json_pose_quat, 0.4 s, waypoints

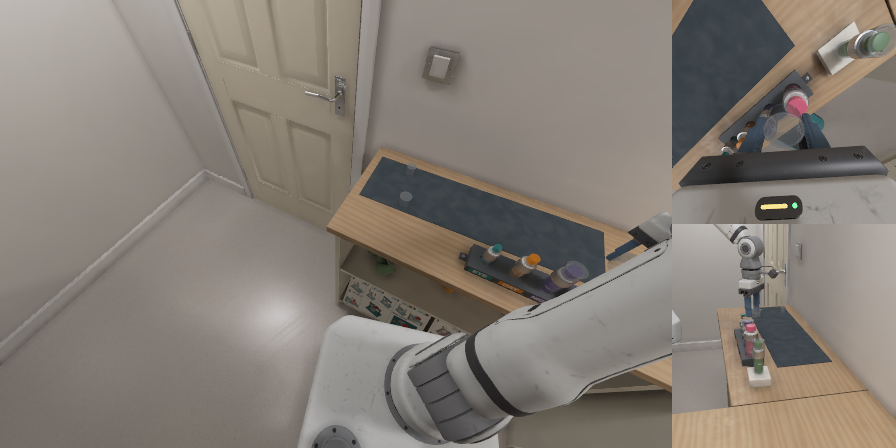R 367 -380 1050, 1 0 -100, -78 -62 -1, 50. Base. Camera -7 166 1569, 55 12 -83, 22 -98 0
{"arm": {"position": [0.367, -0.380, 1.050], "rotation": [0.003, -0.900, 0.435, -0.004], "gripper": 0.050}, "base": [0.000, 0.000, 0.000]}

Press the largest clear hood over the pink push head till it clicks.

{"arm": {"position": [0.353, -0.398, 1.033], "rotation": [0.001, -0.892, 0.452, 0.000], "gripper": 0.040}, "base": [0.000, 0.000, -0.001]}
